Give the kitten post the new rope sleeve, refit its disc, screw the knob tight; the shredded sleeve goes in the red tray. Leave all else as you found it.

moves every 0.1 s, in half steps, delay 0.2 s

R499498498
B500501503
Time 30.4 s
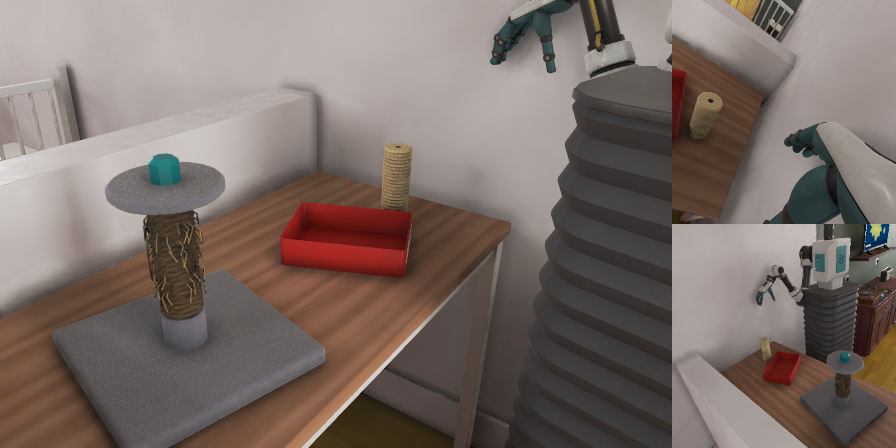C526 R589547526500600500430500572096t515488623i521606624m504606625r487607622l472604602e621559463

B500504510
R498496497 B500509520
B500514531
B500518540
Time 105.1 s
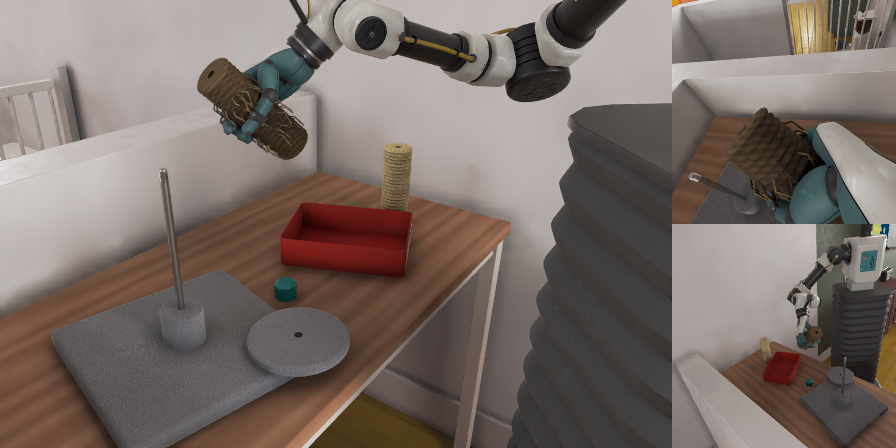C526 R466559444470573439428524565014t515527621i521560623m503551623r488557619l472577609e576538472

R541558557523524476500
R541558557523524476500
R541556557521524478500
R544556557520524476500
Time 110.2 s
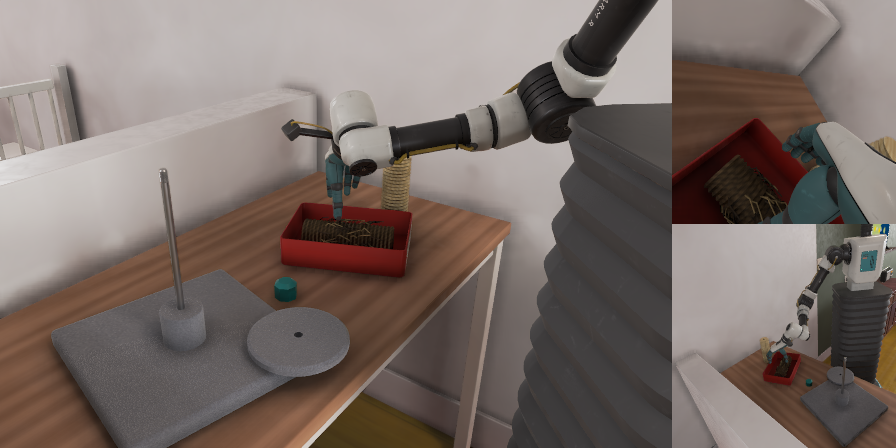C526 R499608499496600500490499599085t515497625i521597625m504597625r488597622l473596606e584549460

R467464516494474529500
R469460505491472526500
R470456492490472524500
R470458482489472523500
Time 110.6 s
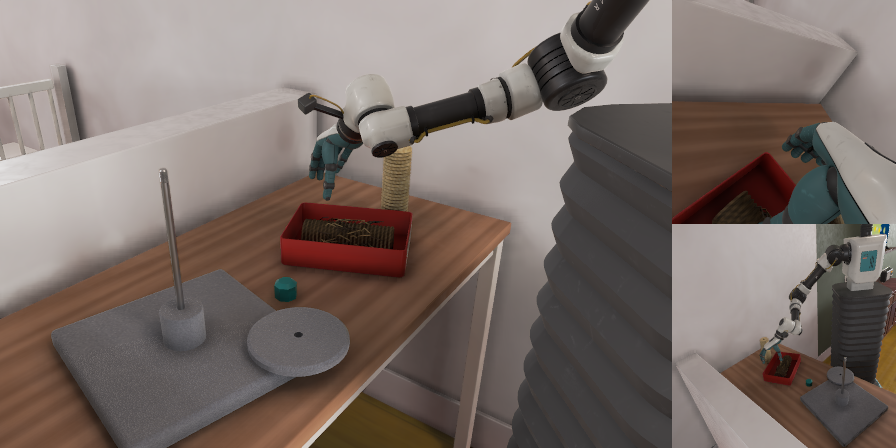C526 R491601505476597495472498596086t515497625i521597625m504597625r488597622l473597606e590539472

R473458473486472522500
R477460467484472519500
R480464465486474515500
R484470467488478511500
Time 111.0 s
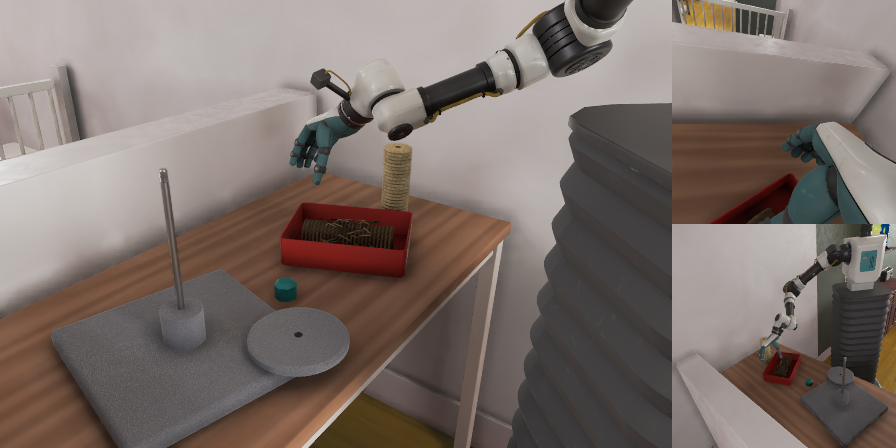C526 R485593501462591481453499588086t515497625i521597625m504597625r488597622l473597606e593528481

R491478474491484509500
R494484482492490506500
R497490490
hold
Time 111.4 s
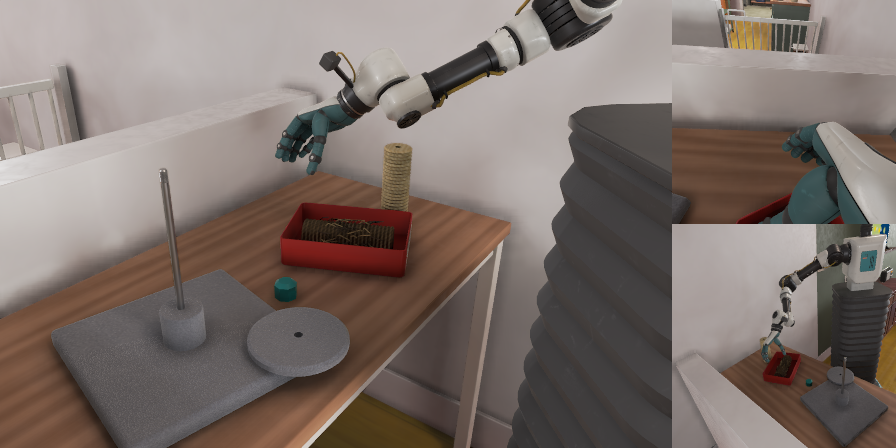C526 R481587494459585467440502580086t515497625i521597625m504597625r488597622l473597606e593519486

hold
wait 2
R505502494498498501500
R508508484494496502500
R514516475487494502500
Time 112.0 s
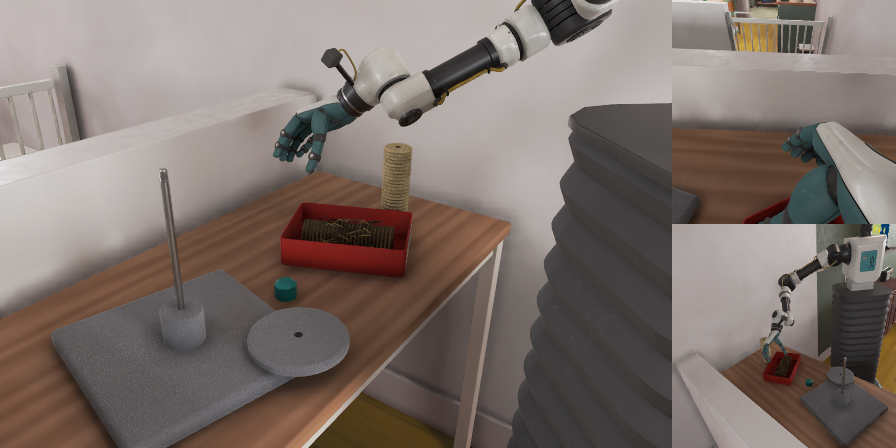C526 R481586493459584464438503578086t515497625i521597625m504597625r488597622l473597606e593518487

R520522466481492504500
R526528457476490507500
R531528451473490510500
R535526450469492515500
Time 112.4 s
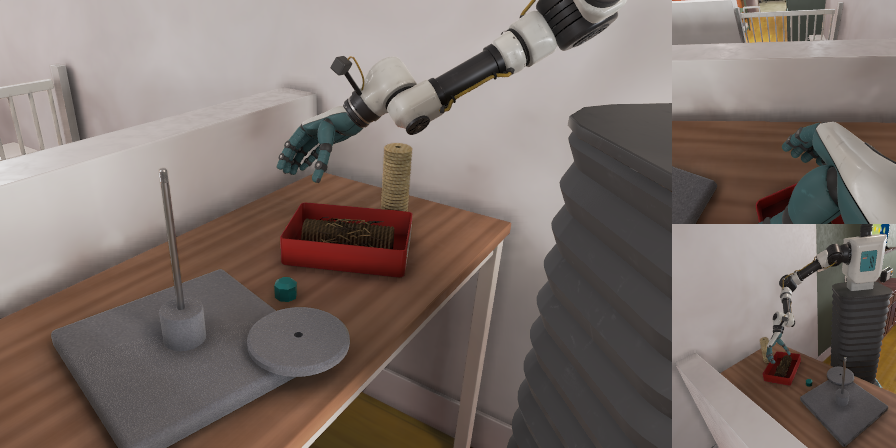C526 R484590487458578453434509575086t515497625i521597625m504597625r488597622l473597606e595520486

R539522452467494519500
R545516456466496524500
R548508461467502529500
R552502473469510532500e544518479
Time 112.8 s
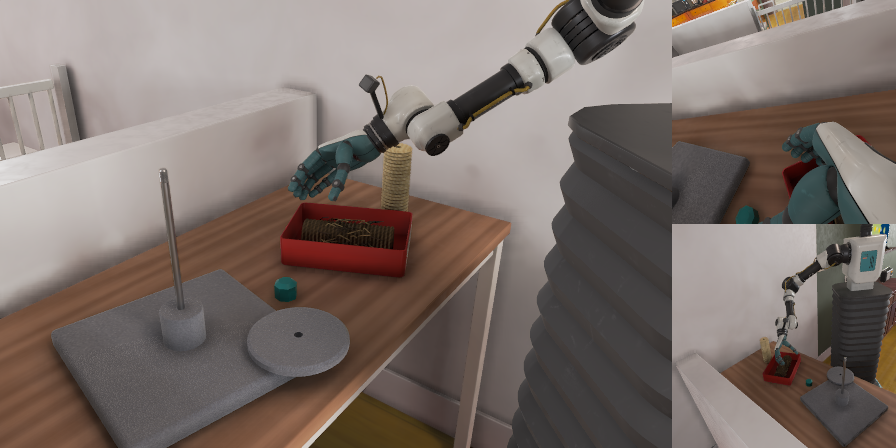C526 R492596476452557433428518567086t515497625i521597625m504597625r488597622l473597606e603526481

R557496486471516535500e547514476
R562490500477524536500
R569490514478532535500
R574490528484538533500
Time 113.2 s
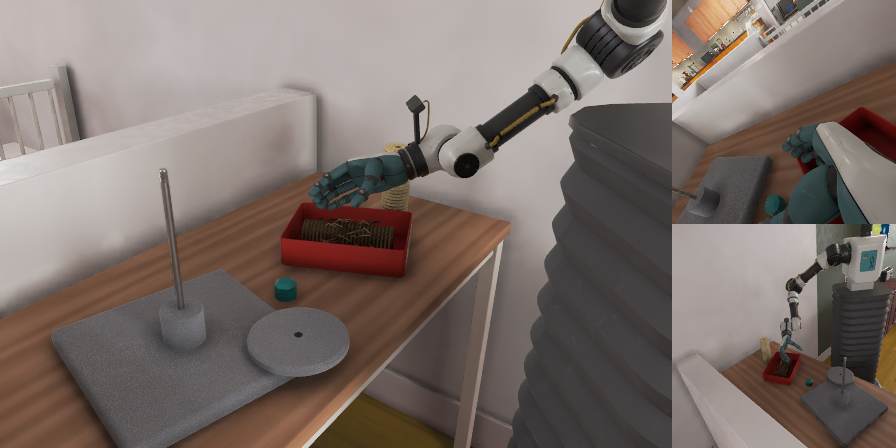C526 R501596473436532430430515570086t515497625i521597625m504597625r488597622l473597606e610529478

R582494539491544531500
R590498546495548528500
R598502551500552524500
R599502549503552518500
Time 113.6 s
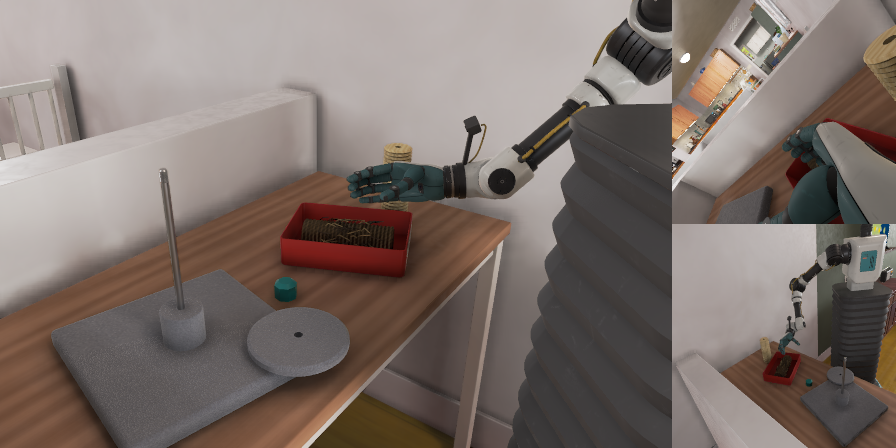C526 R517594481414508450450508586086t515497625i521597625m504597625r488597622l473597606e620530473

R599502545507550513500
R598504541507548507500
R590504534508544504500
R577502526507536503500
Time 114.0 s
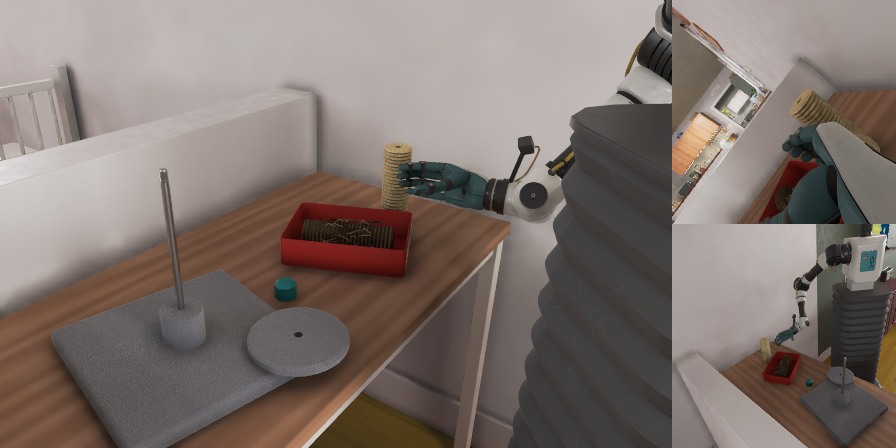C526 R538595493401499484484501599086t515497625i521597625m504597625r488598622l473597606e629532466

R564502518506530501500
R547500511504522499500
R529500506503514500500
R513498501
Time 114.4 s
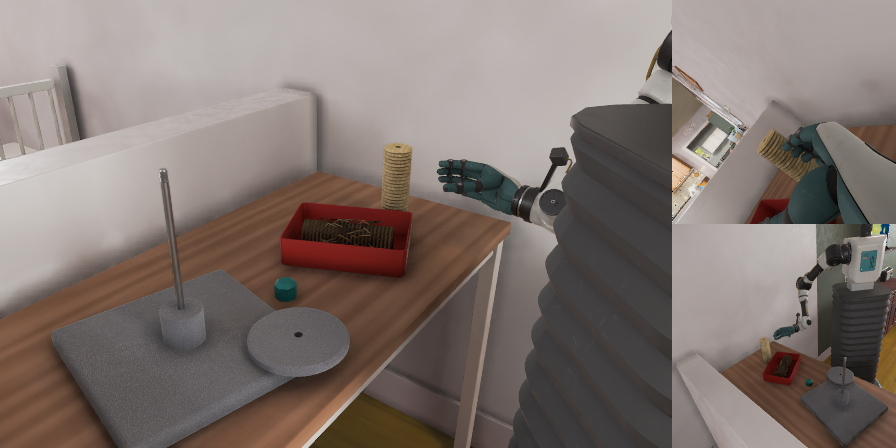C526 R554597499400498509509496599086t515497625i521597625m504597625r488598622l473597606e635531462

hold
hold
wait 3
R496498498
hold
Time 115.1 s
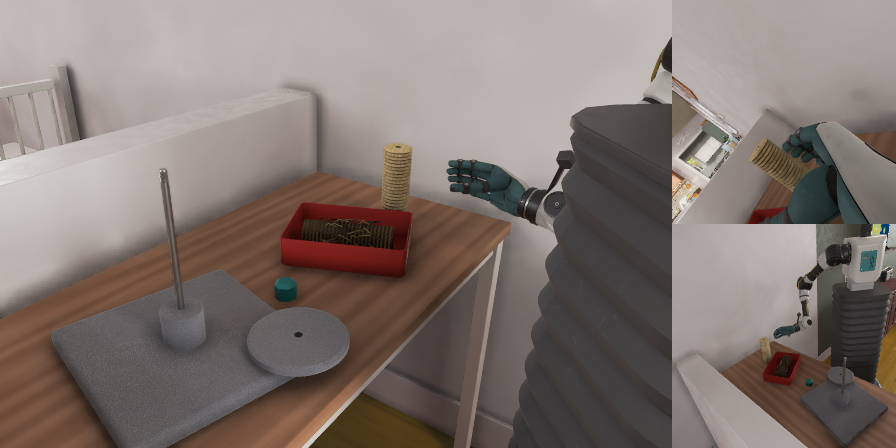C526 R557597500401497513513495599086t515497625i521597625m504597625r488598622l473597606e636532461

hold
hold
R497502510499502496500
R496510525498504494500
R493518545496506491500
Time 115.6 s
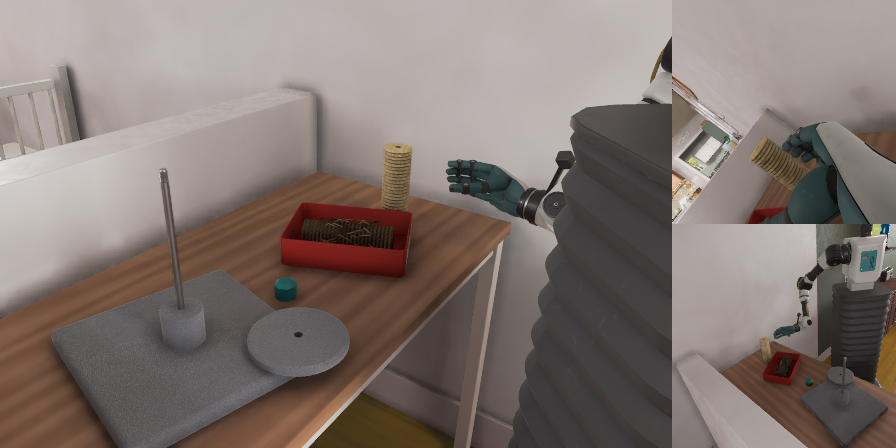C526 R557597500401498513514495599086t515497625i521597625m504597625r488598622l473597606e636532461

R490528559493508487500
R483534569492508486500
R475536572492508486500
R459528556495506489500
